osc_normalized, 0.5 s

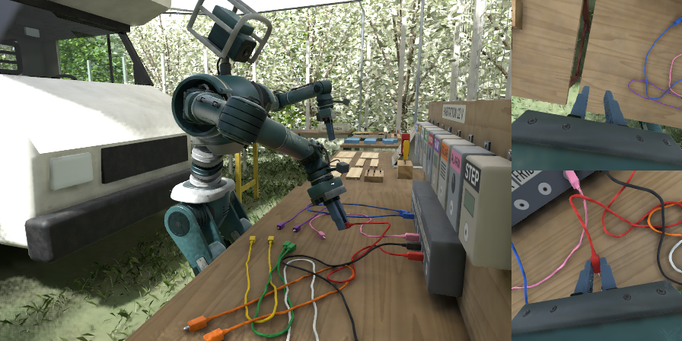R 448 -216 58, 47 -16 -87, -34 -94 -1, 14. L 339 373 232, 20 -1 -98, -2 -100 0, 28. Base. Camera 530 -1119 368, -33 93 -18, 94 33 -2

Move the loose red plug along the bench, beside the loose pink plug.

[-0.038, 0.230, -0.008, 0.001, -0.002, -0.731, 1.00, 0.000, 0.000, 0.000, 0.000, 0.000, 0.000, 0.50, 0.000, 0.000, 0.000]
